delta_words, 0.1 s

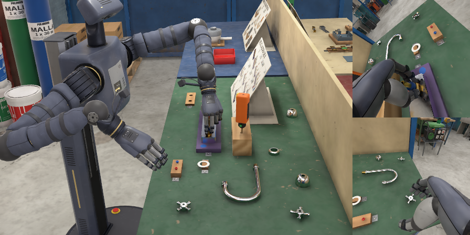R -108 665 1124, 32 86 39, 77 0 -64, 70, tips 15 4 125, 21 89 125, 4 89 125, -13 89 121, -27 90 109. L 83 771 1485, 0 100 1, -11 -1 99, 15, tips 18 -32 123, 24 -61 124, 7 -63 125, -10 -42 57, -22 -41 52. Base. Camera 838, -2 43 90, 100 6 0

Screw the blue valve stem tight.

R right 0 open 1t500500500i500500500m500500500l500501500 L right 1 up 1 near 1 cw 15 close 15t501466483i497516494m498519491r500500500l500499499 B500500500
